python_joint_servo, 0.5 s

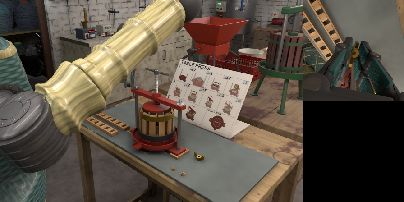R joints 117 13 59 87 -61 -69 26, 783 83 216, 1 0 -100, 58 -81 1, 15. Torso joints 632. Base. Camera -211 -692 652, 77 50 -39, 55 -84 0
arm.servo_j([2.043, 0.222, 1.036, 1.523, -1.070, -1.209, 0.461])
arm.gripper.move(0.015)
torso.move(0.632)
base.move(0.000, 0.000, 0.000)

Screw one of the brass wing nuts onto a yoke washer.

arm.servo_j([2.162, 0.376, 1.044, 1.699, -1.043, -1.261, 0.468])
arm.gripper.move(0.000)
torso.move(0.631)
